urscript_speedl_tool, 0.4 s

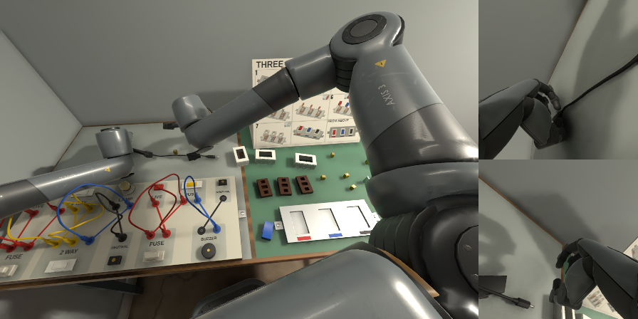R -74 451 475, 21 98 4, 17 -7 98, 10, tips 17 28 108, 26 65 109, 6 44 75, -13 40 66. L -431 508 452, -50 87 2, 18 12 -98, 5, tips 17 -31 107, 25 -62 109, 6 -43 75, -13 -40 67. Base. Head -20 50. Camera 1331, 0 77 64, 100 0 0

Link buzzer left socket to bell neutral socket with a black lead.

speedl(in_tool([0.000, 0.000, 0.000, 0.00, 0.00, 0.00]), a=5) # right
rq_move(229) # right
set_thumb([0.000, 0.000, 0.000]) # right
set_index([0.000, 0.000, 0.000]) # right
set_middle([0.000, 0.000, 0.000]) # right
set_ring([0.000, 0.000, 0.000]) # right
speedl(in_tool([0.000, 0.000, 0.000, 0.00, 0.00, 0.00]), a=5) # left
rq_move(253) # left
set_thumb([0.000, -0.005, 0.000]) # left
set_index([-0.001, 0.010, 0.000]) # left
set_middle([0.000, 0.000, 0.000]) # left
set_ring([0.000, 0.000, 0.000]) # left
set_base([0.000, 0.000, 0.000])
set_head([0.00, 0.00])
